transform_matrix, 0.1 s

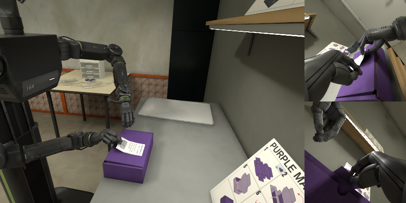R 449 -9 922, 91 -3 -42, 42 -1 91, 0, tips 13 36 104, 20 45 104, 5 45 105, -9 36 47, -18 35 43. L 440 103 936, 17 -34 -93, -41 83 -38, 0, tips 12 -46 99, 21 -43 104, 3 -42 104, -11 -42 102, -23 -44 92. Base. Camera 687 -594 1392, -15 90 -40, 98 18 3
right matrix: 0.028 0.419 0.908 0.449 1.000 -0.005 -0.028 -0.009 -0.007 0.908 -0.419 0.922; gripper: 0.000; thumb: 0.013 0.036 0.104; index: 0.020 0.045 0.104; middle: 0.005 0.045 0.105; ring: -0.009 0.036 0.047; little: -0.018 0.035 0.043
left matrix: -0.896 -0.410 0.169 0.440 -0.443 0.830 -0.338 0.103 -0.002 -0.378 -0.926 0.936; gripper: 0.000; thumb: 0.012 -0.046 0.099; index: 0.021 -0.043 0.104; middle: 0.003 -0.042 0.104; ring: -0.011 -0.042 0.102; little: -0.023 -0.044 0.092
base: 0.000 0.000 0.000

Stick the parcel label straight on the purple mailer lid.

right matrix: 0.028 0.420 0.907 0.449 1.000 -0.006 -0.028 -0.009 -0.007 0.908 -0.420 0.921; thumb: 0.013 0.043 0.101; index: 0.018 0.041 0.102; middle: 0.005 0.041 0.103; ring: -0.009 0.035 0.047; little: -0.018 0.035 0.042
left matrix: -0.935 -0.328 0.136 0.480 -0.355 0.866 -0.353 0.082 -0.002 -0.378 -0.926 0.949; thumb: 0.008 -0.038 0.102; index: 0.021 -0.043 0.105; middle: 0.004 -0.044 0.105
